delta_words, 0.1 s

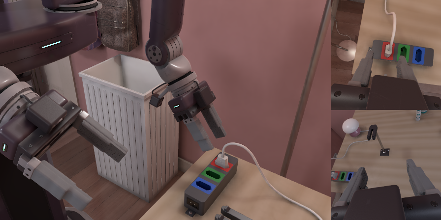R -88 281 291, 78 55 -29, -40 9 -91, 77. L 103 410 534, 48 81 -35, -61 3 -79, 47. Camera 506, 0 53 85, 100 0 0

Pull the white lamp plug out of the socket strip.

R left 7 up 5 near 14 tipnear 6 tipright 6 L right 4 down 5 near 3 tipnear 3 ccw 1 tipright 1
